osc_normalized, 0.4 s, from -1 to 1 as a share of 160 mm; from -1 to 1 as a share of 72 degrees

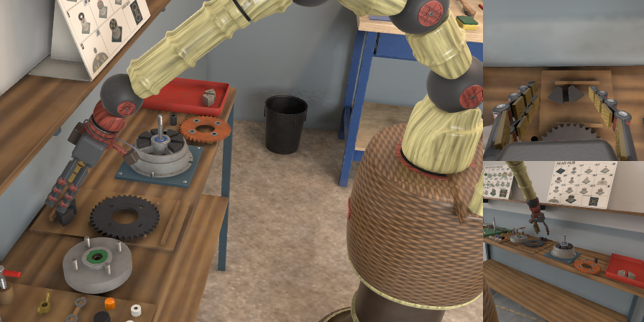R 831 254 86, 50 1 -87, 2 -100 0, 87. Base. Camera 373 1166 800, 7 -84 -54, -99 -12 6

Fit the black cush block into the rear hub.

[0.000, -0.005, -0.029, 0.000, -0.001, 0.015, -0.31, 0.000, 0.000, 0.000]
